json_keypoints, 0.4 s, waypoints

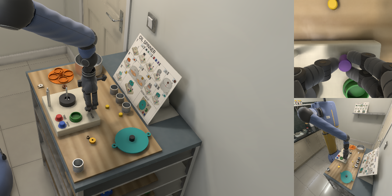R 798 -187 92, -1 0 -100, 28 -96 0, 11, tips 0 -18 176, 15 16 178, -15 16 178. Base. Camera 807 -1327 1141, 17 74 -65, 98 -14 11
{"arm": {"points": [799.4, -186.8, 211.6, 793.9, -172.0, 91.6, 802.7, -202.1, 91.6], "thumb": [0.0, -17.7, 176.3], "index": [15.2, 16.0, 177.7], "middle": [-15.2, 16.1, 177.9]}, "base": [0.0, 0.0, 0.000]}

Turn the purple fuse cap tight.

{"arm": {"points": [800.6, -187.1, 211.6, 805.4, -178.7, 91.6, 795.2, -195.9, 91.6], "thumb": [0.0, -1.7, 169.9], "index": [15.2, 5.8, 173.3], "middle": [-15.2, 4.0, 173.4]}, "base": [0.0, 0.6, 0.000]}
